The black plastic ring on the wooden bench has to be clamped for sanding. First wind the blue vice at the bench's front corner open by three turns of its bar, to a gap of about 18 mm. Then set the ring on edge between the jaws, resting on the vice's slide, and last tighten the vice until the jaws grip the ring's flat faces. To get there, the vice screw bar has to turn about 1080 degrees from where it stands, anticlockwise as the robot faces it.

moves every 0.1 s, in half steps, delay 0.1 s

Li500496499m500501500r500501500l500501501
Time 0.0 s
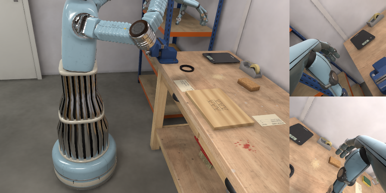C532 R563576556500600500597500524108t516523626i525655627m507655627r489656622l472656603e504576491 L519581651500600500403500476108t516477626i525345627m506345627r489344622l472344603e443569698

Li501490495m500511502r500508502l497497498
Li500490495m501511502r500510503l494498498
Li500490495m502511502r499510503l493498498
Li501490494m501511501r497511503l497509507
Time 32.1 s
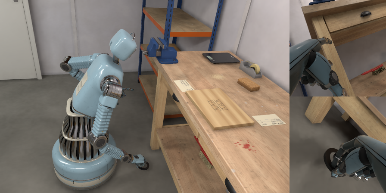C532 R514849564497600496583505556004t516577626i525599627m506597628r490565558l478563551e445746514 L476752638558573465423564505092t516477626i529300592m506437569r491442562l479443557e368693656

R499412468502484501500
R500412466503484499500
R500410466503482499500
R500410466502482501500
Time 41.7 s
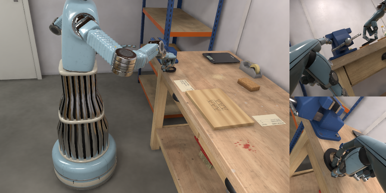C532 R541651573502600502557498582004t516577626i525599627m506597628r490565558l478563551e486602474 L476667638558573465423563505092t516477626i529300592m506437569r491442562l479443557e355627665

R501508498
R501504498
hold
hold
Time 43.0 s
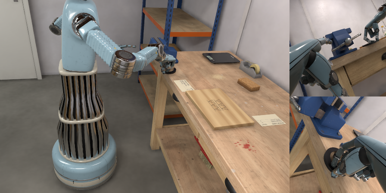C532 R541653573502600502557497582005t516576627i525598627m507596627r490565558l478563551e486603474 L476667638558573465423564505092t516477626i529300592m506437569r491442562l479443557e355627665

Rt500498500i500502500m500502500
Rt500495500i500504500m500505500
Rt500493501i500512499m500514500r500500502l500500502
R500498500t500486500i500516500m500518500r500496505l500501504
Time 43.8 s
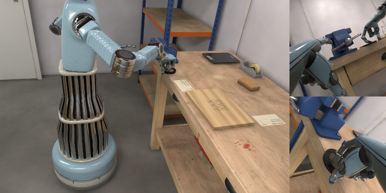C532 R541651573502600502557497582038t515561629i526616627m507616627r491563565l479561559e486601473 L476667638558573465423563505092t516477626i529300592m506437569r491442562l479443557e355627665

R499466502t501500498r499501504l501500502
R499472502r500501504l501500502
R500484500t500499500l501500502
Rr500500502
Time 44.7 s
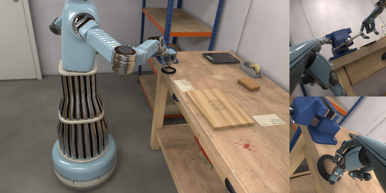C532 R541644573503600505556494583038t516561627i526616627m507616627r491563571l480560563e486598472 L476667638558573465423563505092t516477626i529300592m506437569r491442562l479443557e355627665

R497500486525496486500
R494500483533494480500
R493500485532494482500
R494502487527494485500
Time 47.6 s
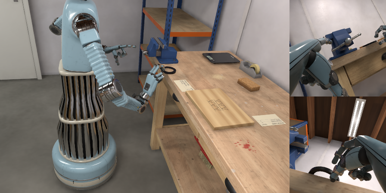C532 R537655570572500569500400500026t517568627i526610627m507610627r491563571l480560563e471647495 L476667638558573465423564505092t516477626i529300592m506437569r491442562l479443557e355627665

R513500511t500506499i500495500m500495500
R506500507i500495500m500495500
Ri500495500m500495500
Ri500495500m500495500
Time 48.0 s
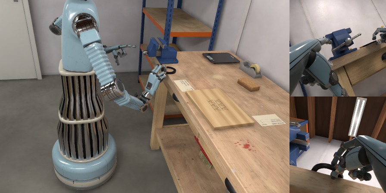C532 R539656572572500569500400500013t517574626i526604627m507604627r491563571l480560563e472647497 L476667638558573465423563505092t516477626i529300592m506437569r491442562l479443557e355627665

Ri500495500m500495500
Ri500495500m500496500
Rt499505499i500495500m500496500
Rt499500500i500495500m500501500
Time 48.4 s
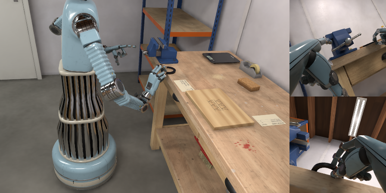C532 R538656572572500569500400500007t516575626i526598627m507599627r491563571l480560563e472647497 L476667638558573465423564505092t516477626i529300592m506437569r491442562l479443557e355627665

Rt500502500i499500500m500499500l501500499
Rt501504498i499498499m500498499r500500497l501500497
Rt501508497i499497499m500496499r500500496l501500496
Ri499496498r500500496l501500496
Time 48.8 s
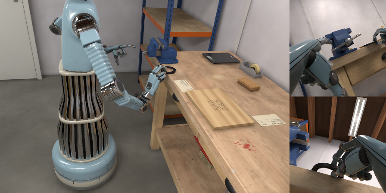C532 R538656572572500569500400500005t516577626i526598628m507599627r491563569l480560561e472647497 L476667638558573465423564505092t516477626i529300592m506437569r491442562l479443557e355627665

Ri499495498m500496499r500500496l501500496
Rr499500496
Rr499500496l501500497
R500498500t501506498r499500496l500500497
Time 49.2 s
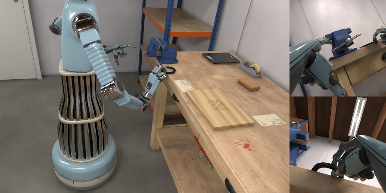C532 R538656572572500569500400500004t516577626i525598627m507598627r491563564l480561556e472647497 L476667638558573465423563505092t516477626i529300592m506437569r491442562l479443557e355627665

R500490500
R504480501r500500496l500500497
R510460508492496504500
R518440515484490509500r500501498l500501497e521448448
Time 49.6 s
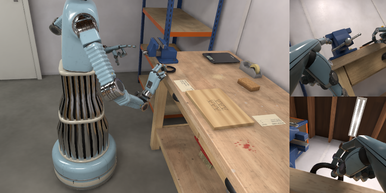C532 R540651573572503570502400502004t516577626i525597627m507598627r491562560l479561553e473645493 L476667638558573465423564505092t516477626i529300592m506437569r491442562l479443557e355627665

R523424524475482514500e533420435
R530416533467476520500r499502499l500501498
R533412538464474523500
R532410540461474524500
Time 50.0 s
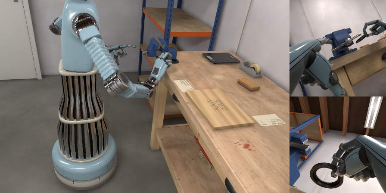C532 R546635580558528576513404525004t516577626i525597627m507598627r490564558l478562551e481625480 L476667638558573465423564505092t516477626i529300592m506437569r491442562l479443557e355627665

R533408542461472524500
R533408542461472524500
R533410542461472524500
R531412542461476524500
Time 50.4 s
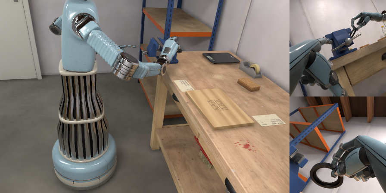C532 R551617590534559573521419555004t516577626i525597627m507598627r490564558l478562551e491599477 L476667638558573465423564505092t516477626i529300592m506437569r491442562l479443557e355627665

R524420543463488525500
R512432543467500526500
R495448543472514530500
R479460544474526531500
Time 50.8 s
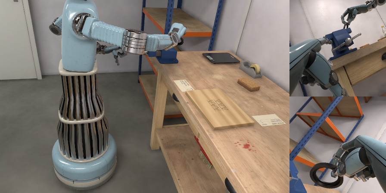C532 R553603600517583554538444573004t516577626i525597627m507598627r490564558l478562551e497577482 L476667638558573465423564505092t516477626i529300592m506437569r491442562l479443557e355627665

R471470545472532530500e520516520
R469472542474534531500e534504540
R471470545474534529500
R472472545474534529500
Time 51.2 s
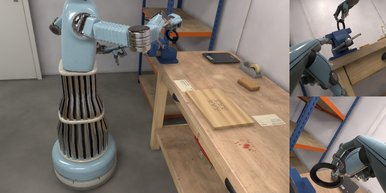C532 R547599607509593535564468570004t516577626i525597627m507598627r490564558l478562551e503577490 L476667638558573465423563505092t516477626i529300592m506437569r491442562l479443557e355627665

R471476545477534528500
R469484542479536526500
R467496537486540525500
R465508530493544519500
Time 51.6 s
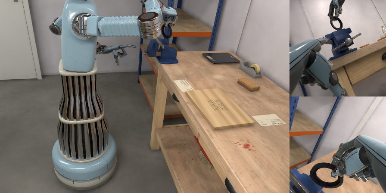C532 R539596615496598521585492552004t516577626i525597627m507598627r490564558l478562551e512568510 L476667638558573465423563505092t516477626i529300592m506437569r491442562l479443557e355627665

R464516523500546513500e518476584
R464520521503544510500e512480577
R473518515504534508500e505480562
R483512511502522505500e502486541
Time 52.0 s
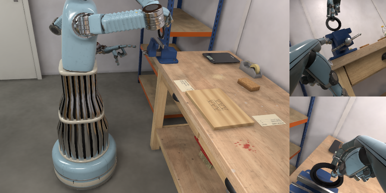C532 R532599620495597524597499523004t516577626i525597627m507598627r490564558l478562551e515564526 L476667638558573465423564505092t516477626i529300592m506437569r491442562l479443557e355627665

R492506504e499490519
R497502501499502502500
hold
hold
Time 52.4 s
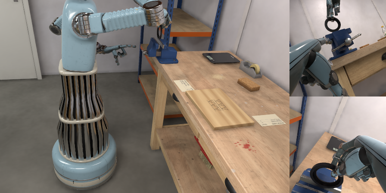C532 R531600620495597525598500518004t516577626i525597627m507598627r490564558l478562551e515563529 L476667638558573465423564505092t516477626i529300592m506437569r491442562l479443557e355627665

R499506497501500498500 L507494486
R498514495501498496500 L514488469
R498528495501498496500 L525480450
R500538496501498496500 L533476433
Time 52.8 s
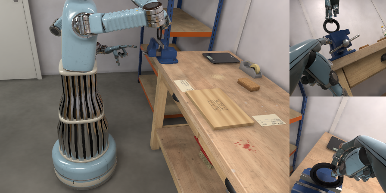C532 R531604620497597525598498519004t516577626i525597627m507598627r490564558l478562551e515565528 L480664630558574465423563505092t516477626i529300592m506437569r491442562l479443557e356630663

R499546497 L536472426
R501548498 L538472427
R502546501 L538474433
R504544501 L540480444
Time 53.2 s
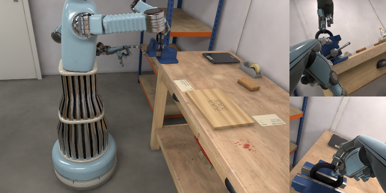C532 R532615620498597526598497520004t516577626i525597627m507598627r490564558l478562551e516571527 L489658615558574465423563505092t516477626i529300593m506437569r491442562l479443557e361641655

R504536501 L543488465500500500500
R502526501e501510503 L544498485
R500518500 L537502497
R500510500 L525502501
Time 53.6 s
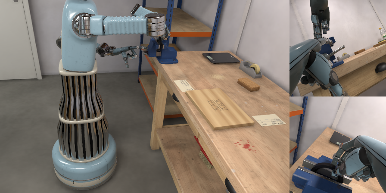C532 R532620620498597526598497520004t516577626i525597627m507598627r490564558l478562551e517575528 L497658611558574465423563505092t516477626i529300593m506437569r491442562l479443557e370649653

L513500500
R500506500
hold
hold
L506530483
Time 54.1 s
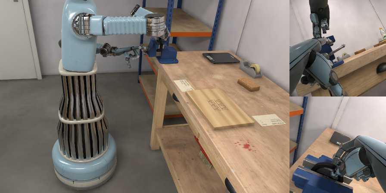C532 R532620620498597526598497520004t516577626i525597627m507598627r490564558l478562551e517575528 L498658612558574465423563505092t516477626i529300593m506437569r491442562l479443557e372650653

L514562469
L512576479
L504578501
L497584526i499504507
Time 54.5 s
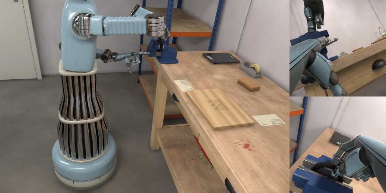C532 R532620620498597526598497520004t516577626i525597627m507598627r490564558l478562551e517575528 L500671608560572465424565505095t516477626i532295584m506437569r491442562l479443557e375654647

L491578548i496505508
L486560567i491505509
L483538579i491505509
R500504500 L482510583i491505508
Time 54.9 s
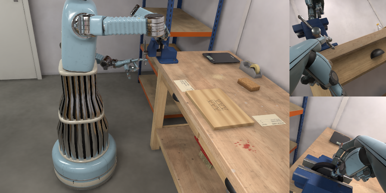C532 R532620620498596526598497520004t516577626i525597627m507598627r490564558l478562551e517575527 L497683619559573466424565507093t516477626i533299591m506437569r491442562l479443557e374651655

L482482583i491506508
L482454570i492503504
Rt502507498i499496499m499495498r500501499 L486438555i492498497
L493424530i493494492
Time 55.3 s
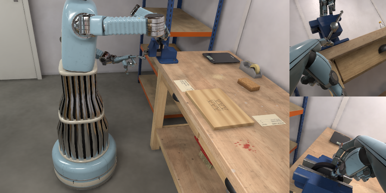C532 R532620620498597526598497520004t517577626i525597627m507598627r490564558l478562551e517575527 L493677632558574466423564507089t516477626i528306601m506437569r491442562l479443557e370642666

L497416507i495493490
R500506500 L504416482i499493490
L510424461i505493490
L518442441i509494491
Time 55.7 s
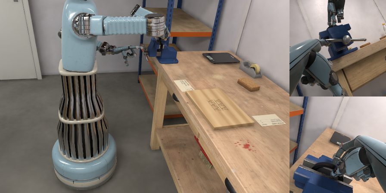C532 R532620620498597526598497520004t517577626i525597627m506598626r490565557l478562551e517575528 L493661632557574465422562506091t516477626i521302596m506437569r491442562l479443557e368638667

L521462427i509494490
L523490421i509495492
L523514421i509497495
L521538431i508502503
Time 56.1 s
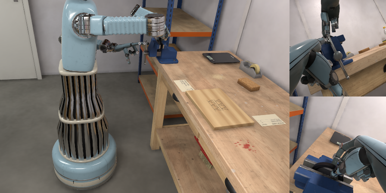C532 R532620620498597526598497520004t517577626i525597627m506598626r490565557l478562551e517575528 L498656617558573465422563503095t516477626i525295585m506437569r491442562l479443557e372649655

L518558445i507506510
L513578466i507507511
L507590488i506507511
L499592515i502506510
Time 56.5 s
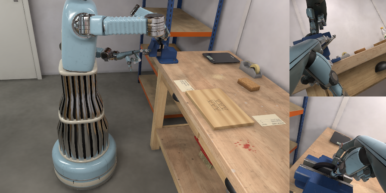C532 R532620620498597526598497520004t517577626i525597627m506598626r490565557l478562551e517575527 L502667608560572465424565504095t516477626i534295585m506437569r491442562l479443557e376655647

L492584538i495506510
L486568559i491506510
R502504501 L481550574
L479526584i491506509
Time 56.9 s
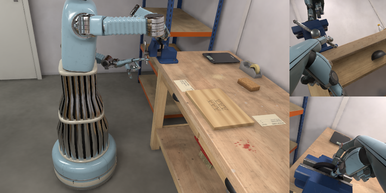C532 R532620620498597526598497520004t517577626i525597627m506598626r490565557l478562551e517575527 L499682618560572465425565507092t516477626i536300593m506437569r491442562l479443557e376652654

L479500586i491505508
L480472576i492502503
L483448562i492497497
L489432541i493493490
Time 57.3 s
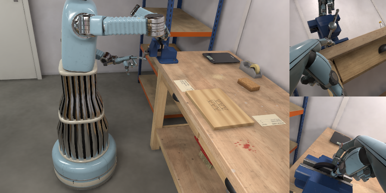C532 R532620620498597526598497520004t517577626i525597627m506598626r490565557l478562551e517575527 L495678632558574466423564507089t516477626i532307602m506437569r491442562l479443557e372643665

Rt501507497i500497500m500496499 L496422518i493493490
L501420492i493493490
L507424470i495493490
L513438449i501493490
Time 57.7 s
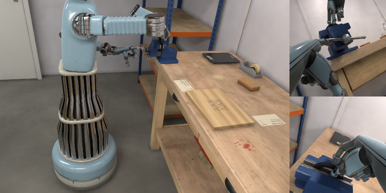C532 R532620620498597526598497520004t517577626i526598627m507598627r490565557l478562551e517575527 L495662633557574466422563506091t516477626i522302596m506437569r491442562l479443557e369639668

R498504499 L518456434i509494491
R499504497 L522482423i509495492
L522500423i509497495
L513506449i508501500
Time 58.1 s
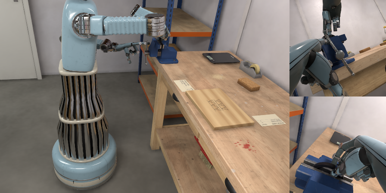C532 R532620620498597526598497520004t517577626i526598627m507598627r490565557l478562551e517575527 L499655620558574465422563504094t516477626i523296586m506437569r491442562l479443557e373649658

L503504480i508504506
Li507507510
Li507505508
hold
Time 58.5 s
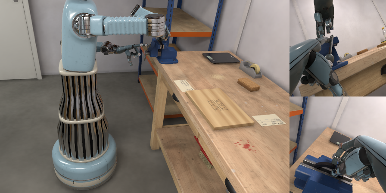C532 R532620620498597526598497520004t517578626i526598627m507599627r490565557l478562551e517575527 L500655615558573465423563504093t516477626i530299590m506437569r491442562l479443557e374650657

L500506496i503502505
L501508492i498502504
L502510490i494502504
L502510490i492501501
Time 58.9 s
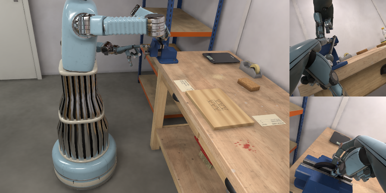C532 R532620620498597526598497520004t517578626i526598627m507599627r490565557l478562551e517575527 L501656614558573465423564505092t516477626i530300594m506437569r491442562l479443557e374651655

L504508491i492499497
L504508491i496498495
L504508491i501498496
L503508493i508500499
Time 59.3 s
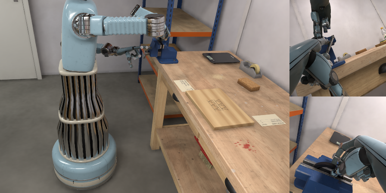C532 R532620620498597526598497520004t517578626i526598627m507599627r490565557l478562551e517575527 L501658612558573465423564505093t516477626i522298589m506437569r491442562l479443557e375652653

L501508492i508503504
L502508490i508505508
L502510490i508502505
L502512490i508503505
